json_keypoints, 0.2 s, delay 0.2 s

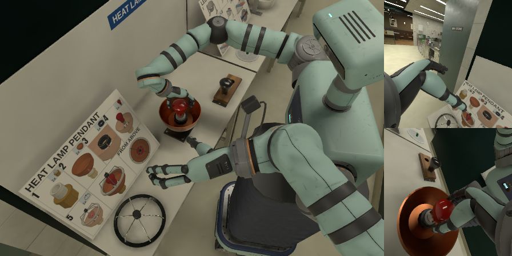R 462 -141 152, -1 1 -100, -95 -32 1, 66, tips 13 0 104, 18 79 106, 3 79 105. L 388 262 514, 75 -40 -53, -54 -83 -13, 81, tips 13 10 103, 18 -89 104, 3 -89 105. Base. Camera 320 475 935, 8 -55 -83, -99 -16 0
{"right": {"points": [463.4, -141.5, 271.5, 503.0, -127.0, 151.2, 421.6, -154.8, 151.8], "thumb": [13.1, 0.0, 104.4], "index": [18.2, 78.6, 105.5], "middle": [3.0, 78.6, 105.1]}, "left": {"points": [298.0, 310.8, 577.6, 360.7, 220.5, 508.0, 414.9, 304.3, 520.7], "thumb": [12.7, 10.3, 103.3], "index": [17.8, -89.0, 104.3], "middle": [3.4, -89.5, 105.3]}, "base": [0.0, 0.0, 0.000]}

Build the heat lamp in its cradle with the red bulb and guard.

{"right": {"points": [463.1, -141.4, 271.4, 478.5, -101.1, 151.3, 445.6, -181.3, 151.4], "thumb": [13.2, -0.1, 104.4], "index": [18.2, 78.9, 105.5], "middle": [3.0, 78.8, 105.1]}, "left": {"points": [298.0, 311.0, 577.6, 360.5, 220.6, 508.1, 414.8, 304.3, 520.8]}, "base": [0.1, 0.0, 0.000]}
